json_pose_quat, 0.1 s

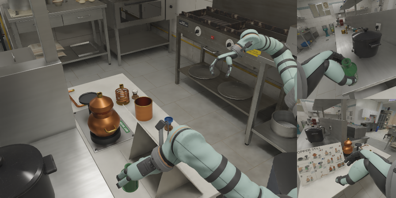R 498 -216 381, 11 66 -75, 98 -17 -1, 46, tips 13 10 105, 18 69 105, 3 68 105. L 745 398 365, 43 -37 -82, -65 -76 0, 42, tips 13 -12 104, 18 -66 105, 3 -67 105. Base. Camera 572 865 927, 19 -82 -54, -98 -21 -3
{"right": {"position": [0.498, -0.216, 0.381], "rotation": [0.231, -0.716, -0.600, -0.271], "gripper": 0.046, "thumb": [0.013, 0.010, 0.105], "index": [0.018, 0.069, 0.105], "middle": [0.003, 0.068, 0.105]}, "left": {"position": [0.745, 0.398, 0.365], "rotation": [0.105, 0.895, -0.330, 0.281], "gripper": 0.042, "thumb": [0.013, -0.012, 0.104], "index": [0.018, -0.066, 0.105], "middle": [0.003, -0.067, 0.105]}, "base": [0.000, 0.000, 0.000]}

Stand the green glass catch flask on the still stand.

{"right": {"position": [0.498, -0.216, 0.382], "rotation": [0.231, -0.716, -0.600, -0.272], "gripper": 0.047}, "left": {"position": [0.744, 0.398, 0.365], "gripper": 0.028, "thumb": [0.014, -0.029, 0.102], "index": [0.017, -0.054, 0.103], "middle": [0.003, -0.061, 0.104]}, "base": [0.005, -0.029, 0.023]}
